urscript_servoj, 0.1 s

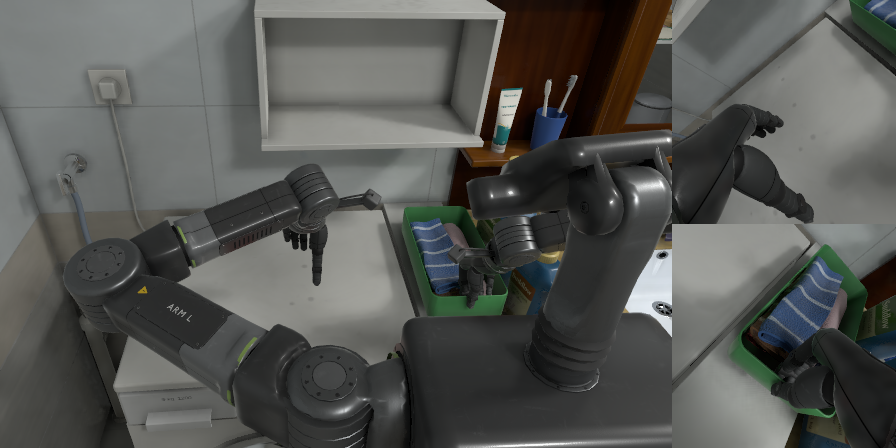R joints 111 32 -123 115 63 -57 86, 449 -96 58, -15 -2 -99, 98 13 -15, 0, tips 15 40 126, 21 54 126, 4 52 126, -13 50 122, -28 49 109. L joints 95 59 -82 123 67 -87 68, 442 231 173, -10 -1 -100, -99 -10 10, 96, tips 15 12 123, 21 -106 124, 4 -106 125, -13 -107 122, -28 -105 102. Torso joints 292. Base. Camera -301 249 786, 81 -7 -58, -6 -100 3
servoj([1.9288, 0.5585, -2.1390, 2.0083, 1.1010, -0.9959, 1.5007]) # right
rq_move(255) # right
set_thumb([0.015, 0.040, 0.126]) # right
set_index([0.021, 0.054, 0.126]) # right
set_middle([0.004, 0.052, 0.126]) # right
set_ring([-0.013, 0.050, 0.122]) # right
set_little([-0.028, 0.049, 0.109]) # right
servoj([1.6548, 1.0384, -1.4227, 2.1394, 1.1774, -1.5119, 1.1879]) # left
rq_move(0) # left
set_thumb([0.015, 0.012, 0.123]) # left
set_index([0.021, -0.106, 0.124]) # left
set_middle([0.004, -0.106, 0.125]) # left
set_ring([-0.013, -0.107, 0.122]) # left
set_little([-0.028, -0.105, 0.102]) # left
set_torso([0.292])
set_base([0.000, 0.000, 0.0000])

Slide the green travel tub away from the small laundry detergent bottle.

servoj([1.9214, 0.5533, -2.1350, 1.9636, 1.1178, -0.9733, 1.4493]) # right
set_thumb([0.016, 0.059, 0.119]) # right
set_index([0.020, 0.045, 0.123]) # right
set_middle([0.004, 0.048, 0.124]) # right
set_ring([-0.012, 0.047, 0.121]) # right
set_little([-0.028, 0.048, 0.109]) # right
set_thumb([0.016, 0.012, 0.123]) # left
set_index([0.021, -0.106, 0.125]) # left
set_middle([0.004, -0.107, 0.125]) # left
set_base([0.000, 0.000, -0.0002])
